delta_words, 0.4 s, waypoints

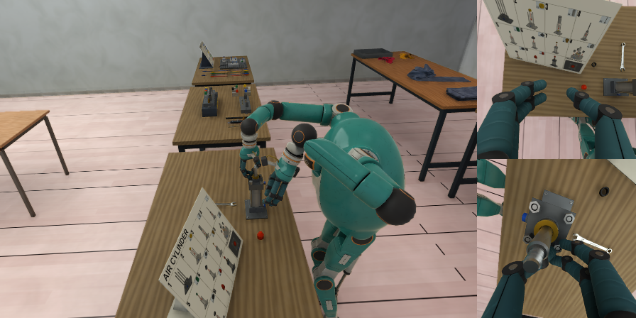R 26 755 1145, 0 100 1, -92 0 -40, 0, tips 0 -9 144, 12 12 147, -12 -5 141. L 76 603 779, -42 91 -2, -1 2 100, 30, tips 0 24 146, 12 -23 147, -12 -23 147. Base. Camera 940, -2 51 86, 100 3 0

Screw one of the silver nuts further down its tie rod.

R right 2 up 1 cw 17t500524486i500474487m500493496 L right 0 tipaway 0 close 1t500501500i500500500m500500500 B500500500
